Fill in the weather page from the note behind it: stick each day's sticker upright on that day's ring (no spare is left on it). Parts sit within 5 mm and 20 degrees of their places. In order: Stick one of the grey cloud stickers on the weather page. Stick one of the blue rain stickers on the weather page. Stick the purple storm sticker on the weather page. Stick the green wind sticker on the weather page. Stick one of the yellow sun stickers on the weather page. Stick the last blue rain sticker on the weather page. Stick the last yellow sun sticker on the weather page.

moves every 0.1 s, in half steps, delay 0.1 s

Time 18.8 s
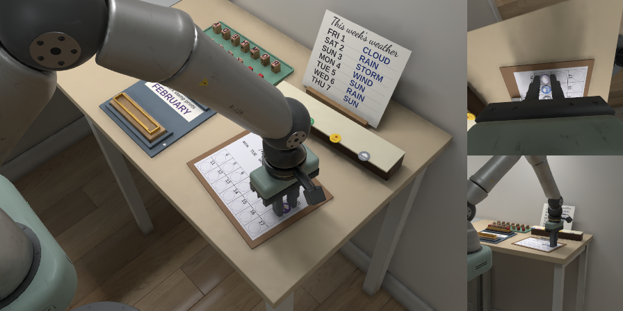C552 R508692366500600500416500446021e453565343

hold
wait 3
R500494500
R500488500
R500490500
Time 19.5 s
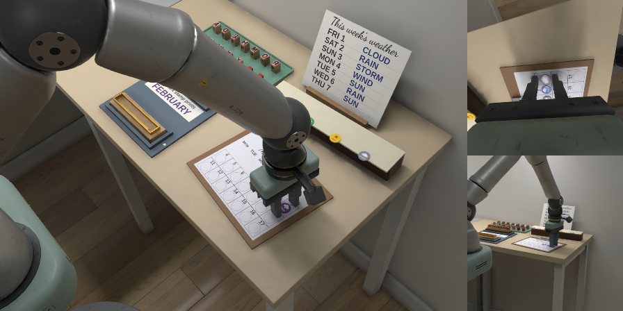C552 R508692366500600500416500446029e453565343

R500496500499500502471
hold
R500504500500500500500
R500508500
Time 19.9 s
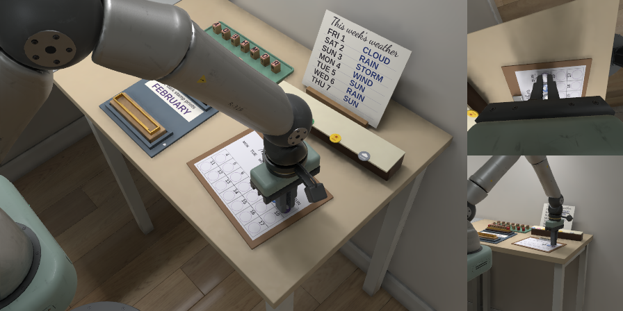C552 R508690366500600500416500446000e453564343

R500510500
R500512500
R500512500
R500512500
